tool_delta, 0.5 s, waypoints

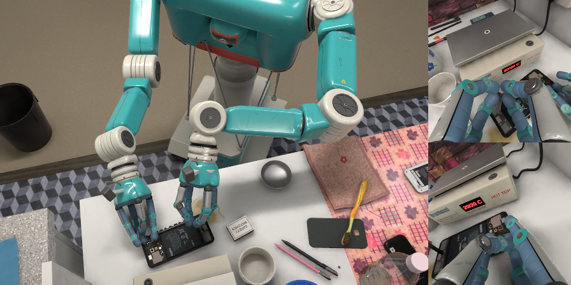R -146 794 218, 33 37 -87, -43 88 21, 0, tips 0 14 112, 18 0 131, 0 18 130, -18 0 131. L -34 724 228, -12 53 -84, -85 -49 -19, 8, tips 0 11 121, 9 0 120, 0 -11 121, -12 0 122. Camera 1579, 1 87 50, 100 -1 0

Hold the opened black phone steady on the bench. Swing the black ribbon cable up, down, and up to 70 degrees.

R499504502499499500500t500504496i500500500m500505501r500500500 L490516523503495521498t500500500i500500500m500502499r505500498
